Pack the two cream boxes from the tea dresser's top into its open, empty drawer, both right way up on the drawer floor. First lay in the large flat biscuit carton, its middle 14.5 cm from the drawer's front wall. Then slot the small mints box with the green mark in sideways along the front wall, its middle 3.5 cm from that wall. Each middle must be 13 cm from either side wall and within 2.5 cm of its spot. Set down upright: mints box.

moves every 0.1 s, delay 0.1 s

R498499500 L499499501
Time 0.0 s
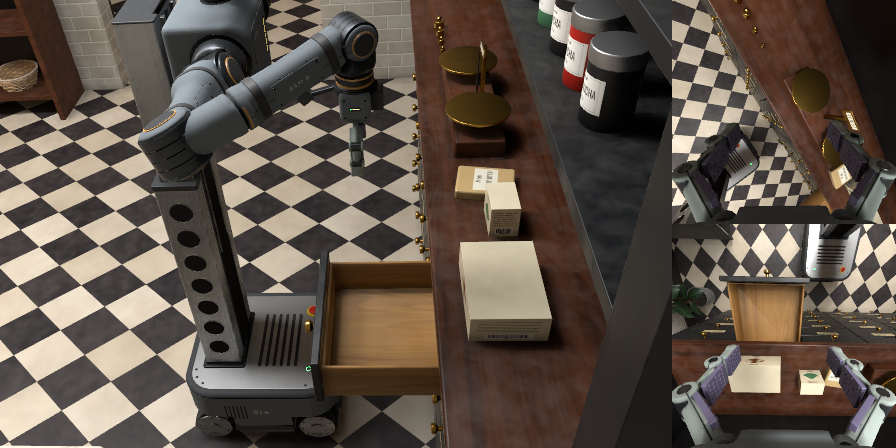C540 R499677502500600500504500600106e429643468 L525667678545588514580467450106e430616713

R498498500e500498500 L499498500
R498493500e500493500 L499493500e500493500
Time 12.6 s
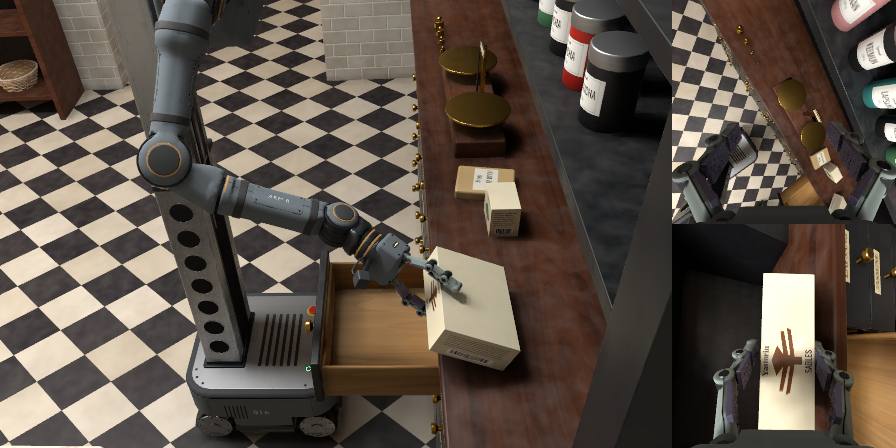C540 R532723455578537449458591502066e415667492 L525624678545588514580467450106e430573713

hold
hold
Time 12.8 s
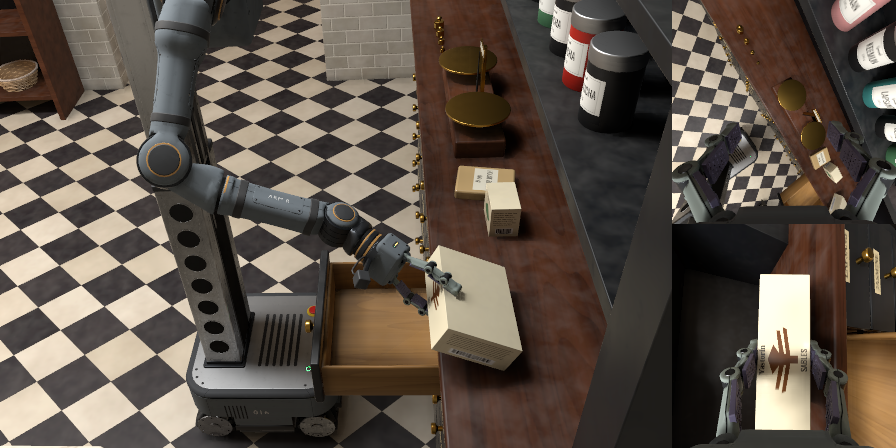C540 R532723455578537449458591502059e415667492 L525624678545588514580467450106e430573713

hold
hold
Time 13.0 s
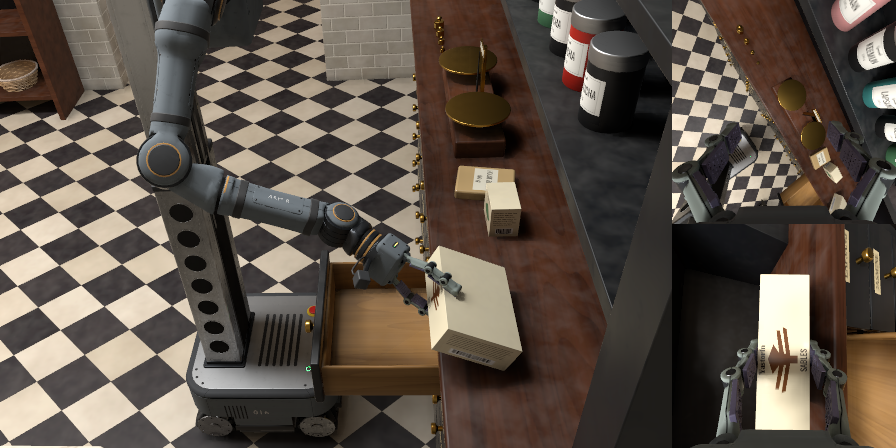C540 R532723455578537449458591502058e415667492 L525624678545588514580467450106e430573713

R498495500
R497491500
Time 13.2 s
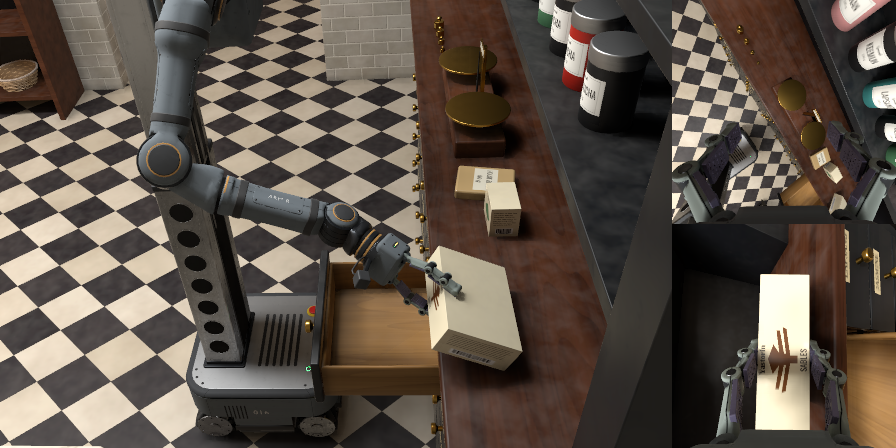C540 R532723455577537449457590502058e415667492 L525624678545588514580467450106e430573713

R496487501
R495486501
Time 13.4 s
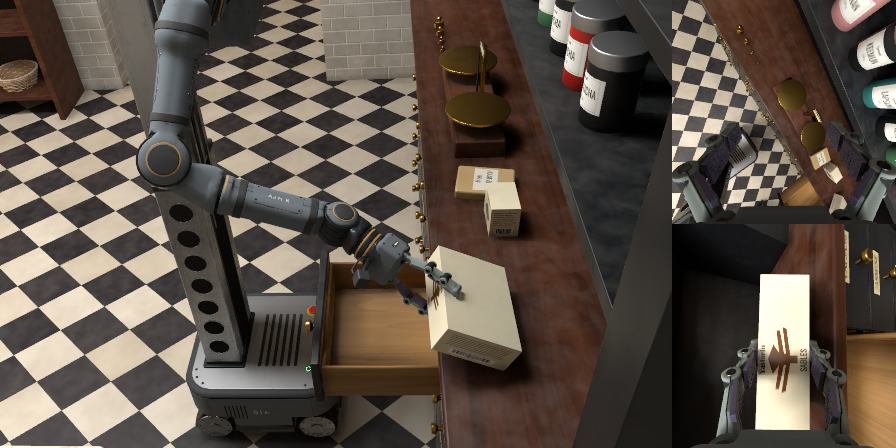C540 R532722455577538449457590502058e414666491 L525624678545588514580467450106e430573713

R496488501
hold
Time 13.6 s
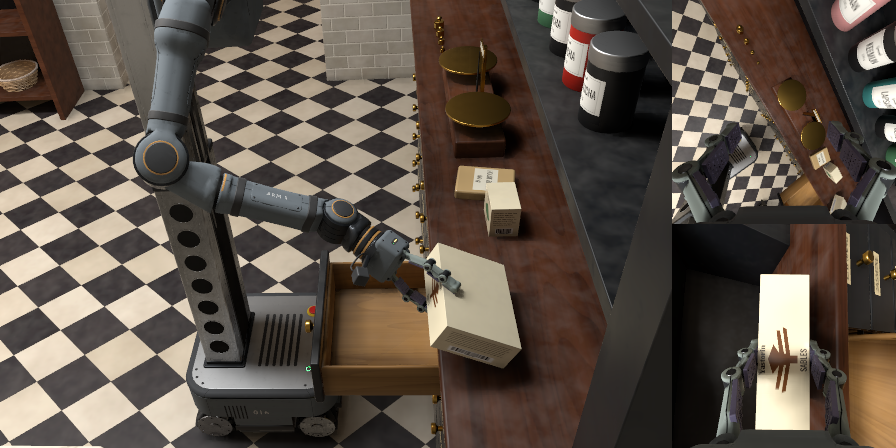C540 R531720455577538449457590502058e413663489 L526624678545588514580467450106e430573713

hold
R499498501500500499500
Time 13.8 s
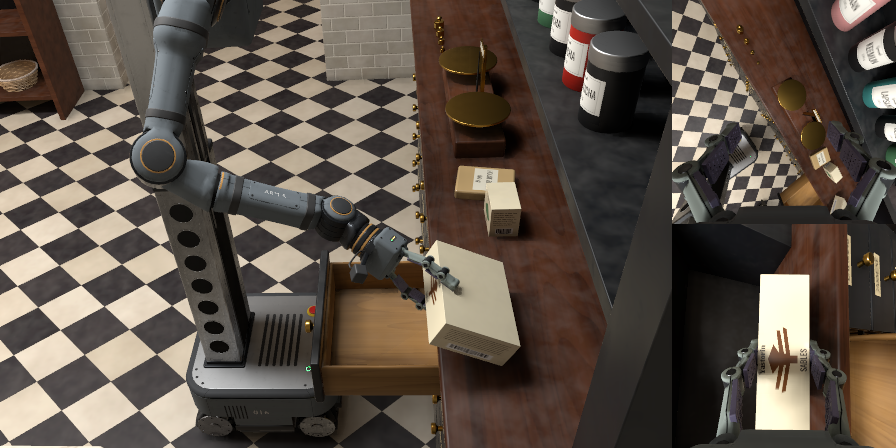C540 R531719455577538449457590502058e413663488 L525624678545588514580467450106e430573713

hold
hold
R491497506
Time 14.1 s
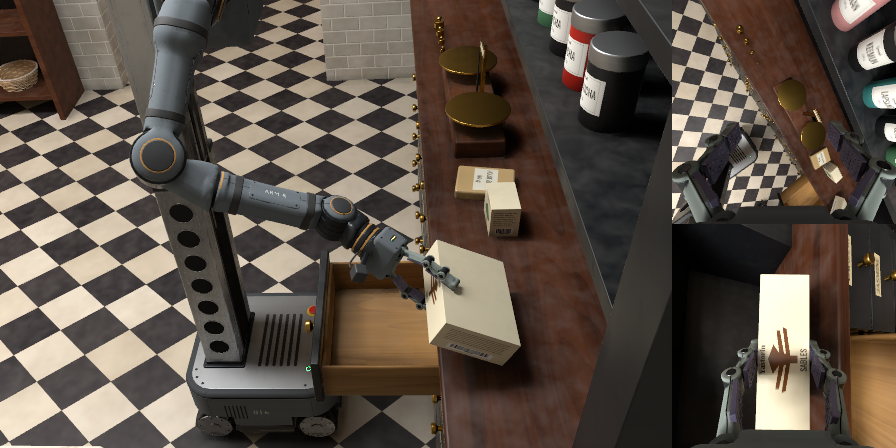C540 R531719455577538449457590502058e413663488 L526624678545588514580467450106e430573713

R482496513500500500500
R467494524500500501500
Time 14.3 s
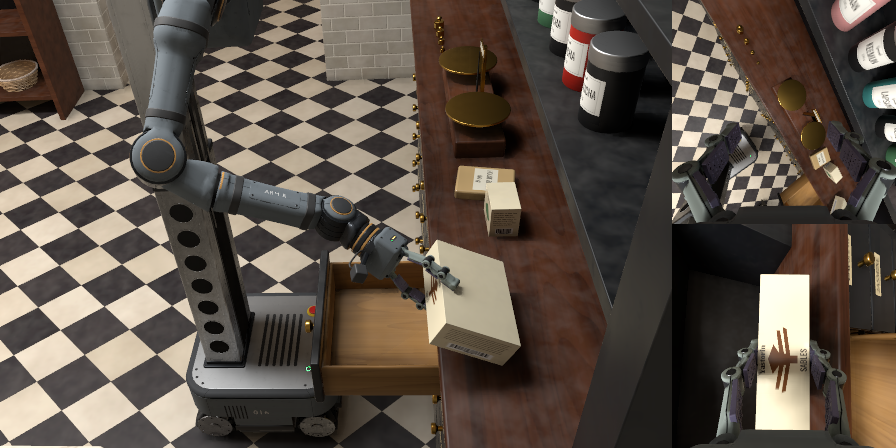C540 R530719456577538449457590502058e412661488 L526624678545588514580467450106e430573713

R454492534500500502500
R445491541500500503500
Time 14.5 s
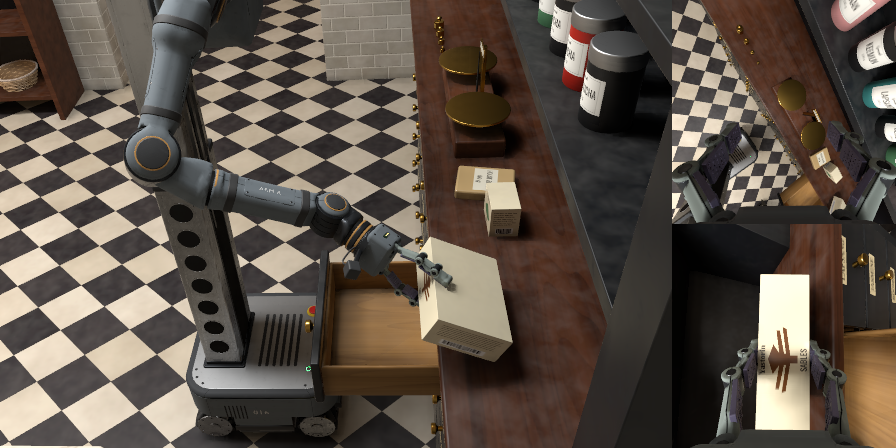C540 R527718458577538449457590502058e410660487 L526624678545588514580467450106e430573713

R440491545500501503500
R440492545500501503500
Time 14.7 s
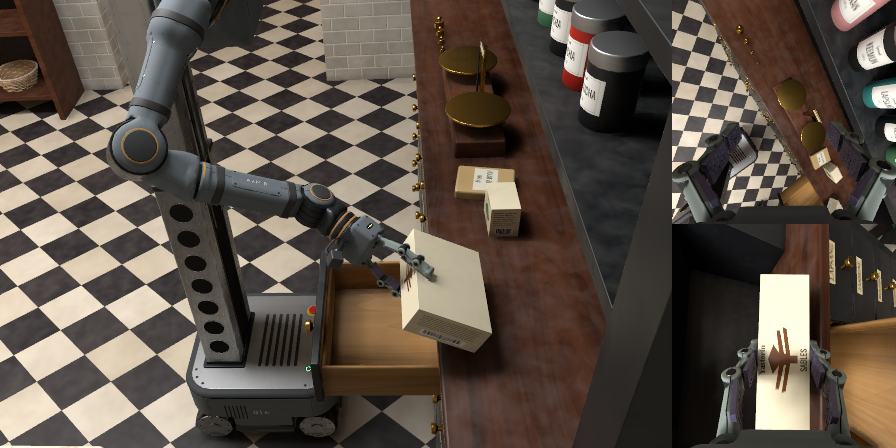C540 R518717464576540449455589502058e406653483 L525624678545588514580467450106e430573713

R443496544500501504500
R453509537500500504500
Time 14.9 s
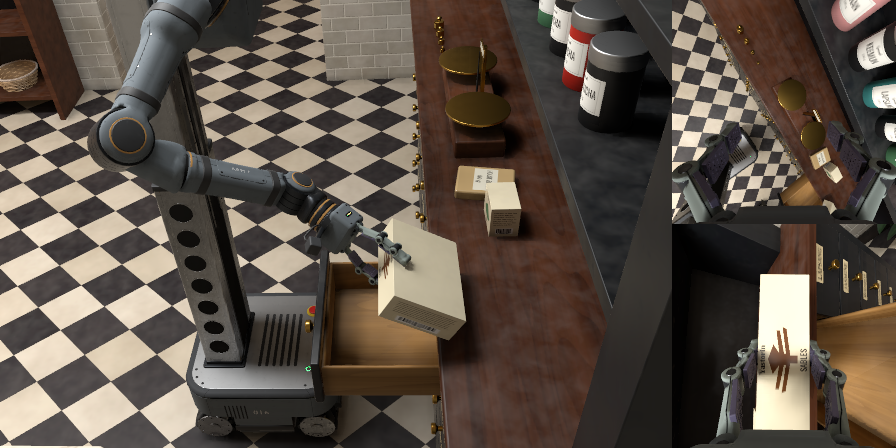C540 R506716473575542448453588503058e401644480 L525624678545588514580467450106e431573713

R466525529500500505500
R481543520500500505500
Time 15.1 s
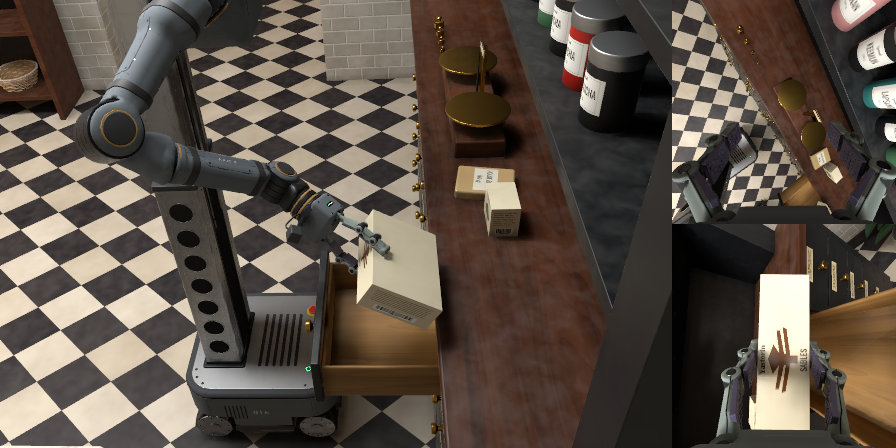C540 R500716478574543448451587502058e398643481 L525624678545588514580467450106e431573713

R493554514500500506500
R504558510501500506500
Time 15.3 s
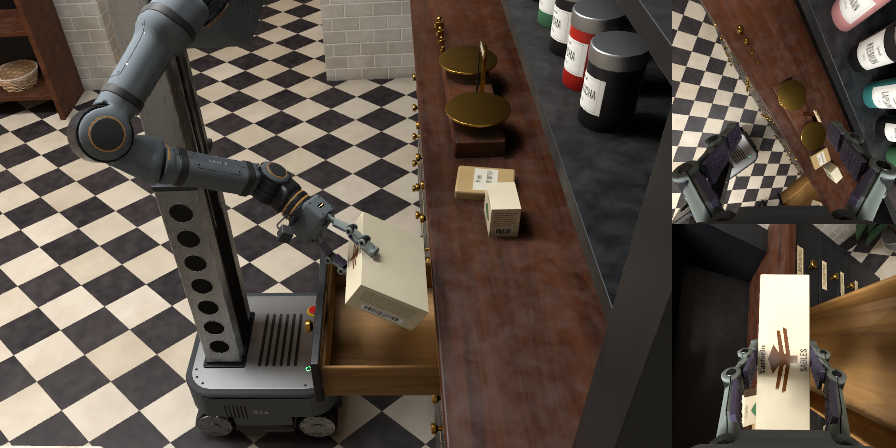C540 R496724481572546448447585502058e389656497 L525624678545588514580467450106e430572713

R513555506501500506500
R524548503
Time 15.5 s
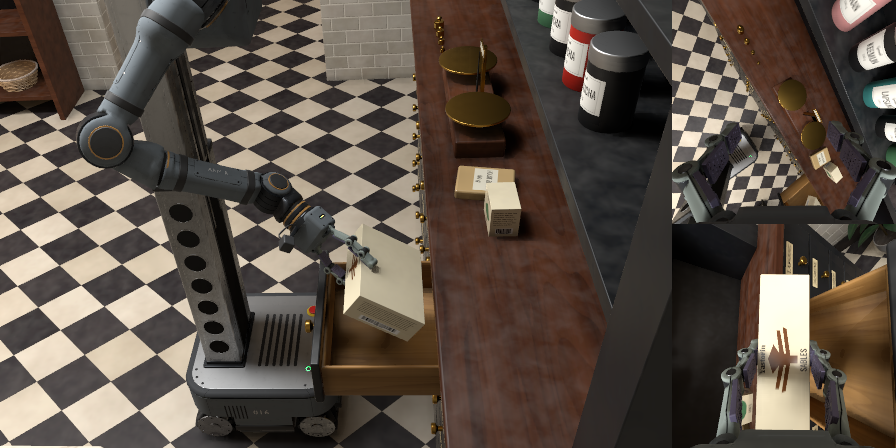C540 R496734482570548448444583502058e389665507 L525624678545588514580467450106e431572713

R533540501
R538534500501500501500
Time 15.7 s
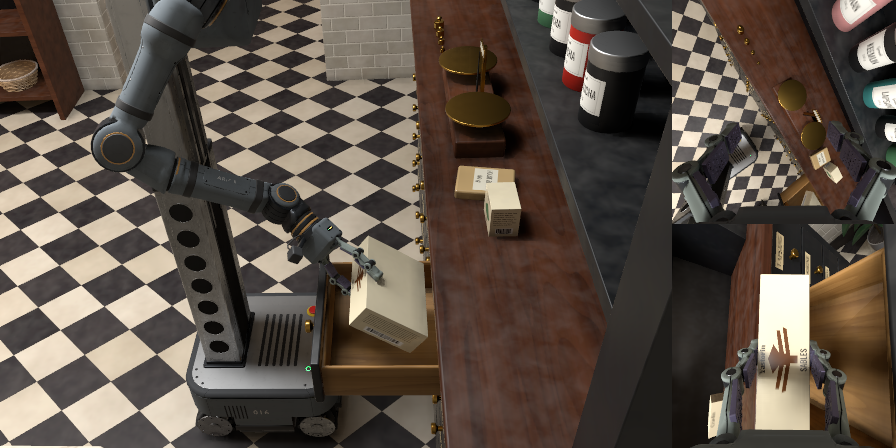C540 R499740483569550448443582502058e391668510 L525624678545588514580467450106e431573713

R538530500
R530525500
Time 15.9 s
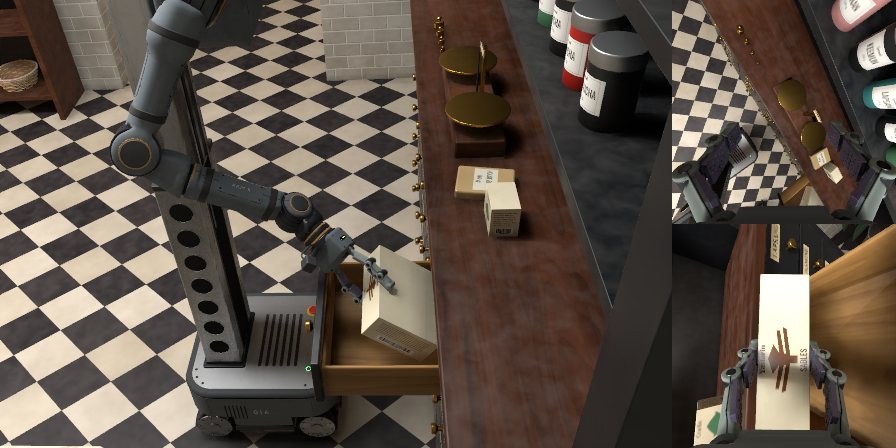C540 R505746483569550448442581502058e397674515 L526624678545588514580467450106e431573713

R521520501
R512514501
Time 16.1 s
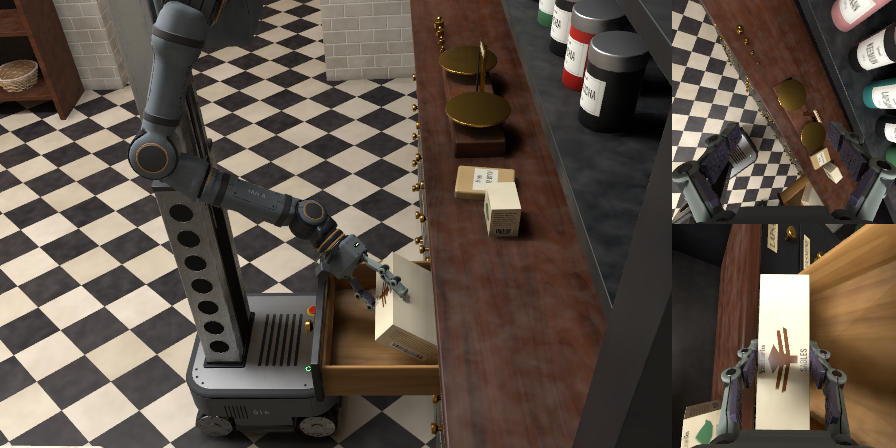C540 R511751482568551447441581503058e403679518 L526624678545588514580467450106e431573713

R506509500501499500540
R502504500501499500540
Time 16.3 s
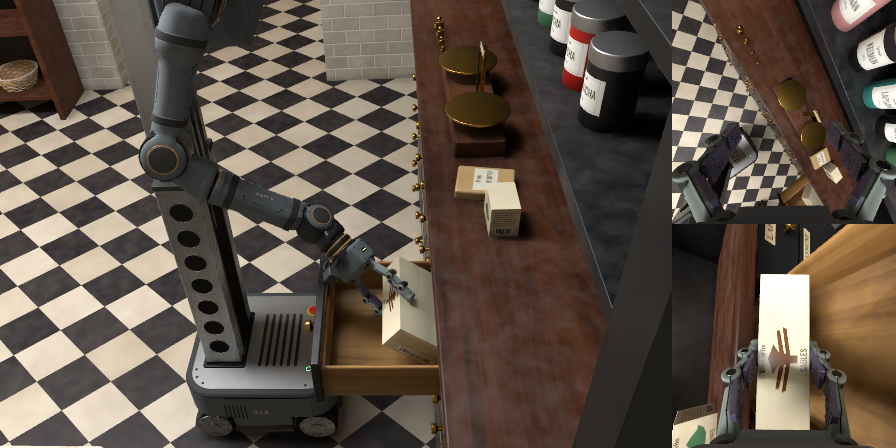C540 R514754483568551448441581503058e407680519 L526624678545588514580467450106e430573713

R500501500500500500540
R498500500500500500537
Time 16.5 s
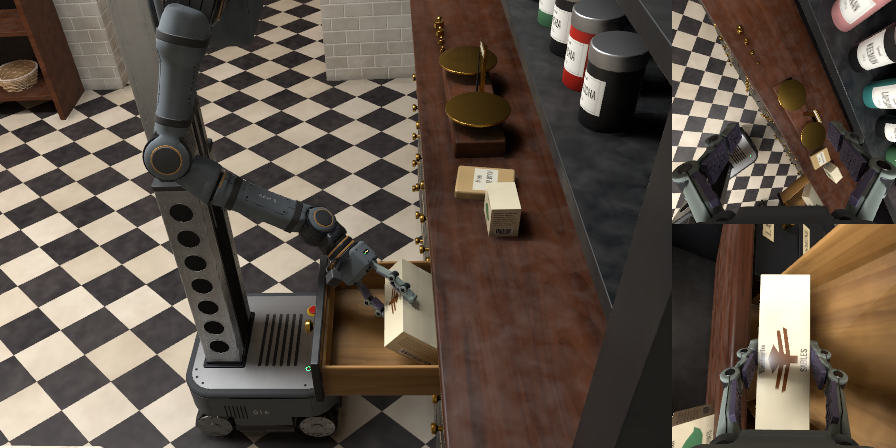C540 R514755483568552448441581503063e408681520 L525624678545588514580467450106e430573713

hold
hold
